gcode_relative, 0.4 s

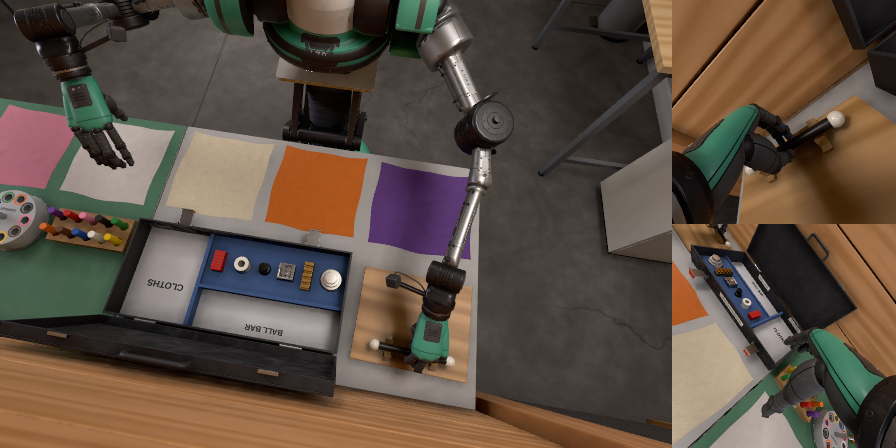R 424 -370 1060, 0 0 -100, 91 42 0, 96, tips 15 -12 123, 21 106 124, 4 106 125, -13 107 122, -28 104 102. L 748 322 842, 25 0 -97, -97 4 -25, 12, tips 15 -33 124, 24 -59 126, 6 -60 125, -10 -41 58, -21 -40 53. Base. Camera 774 134 1687, -35 -4 -94, -16 99 1

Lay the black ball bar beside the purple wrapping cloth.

T2 G91 G1 X-21.1 Y0.4 Z35.9 A0.0 B0.3 C0.0 S0.0
T2 M100 (middle) -0.3 1.1 -0.4
T2 M100 (ring) -0.9 -1.0 -1.3
T2 M100 (little) -0.3 -1.0 -0.9
